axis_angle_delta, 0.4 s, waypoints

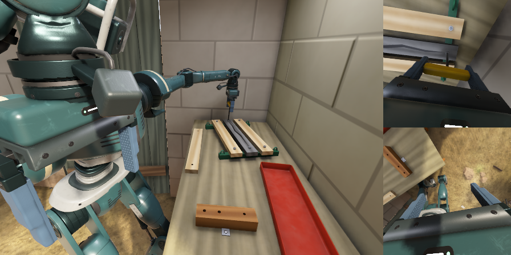R 320 -252 1161, 0 0 -100, 0 -100 0, 110. L 257 751 962, -1 0 -100, -43 90 1, 89. Base. Camera 496 -360 1322, -38 83 -41, 91 42 0

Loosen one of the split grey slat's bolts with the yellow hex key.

right position: 0.0 0.0 0.0
left position: 0.0 0.0 0.1; rotation: 0.01 -0.01 1.00 54.1; gripper: 7.9
base: 0.0 0.0 0.0
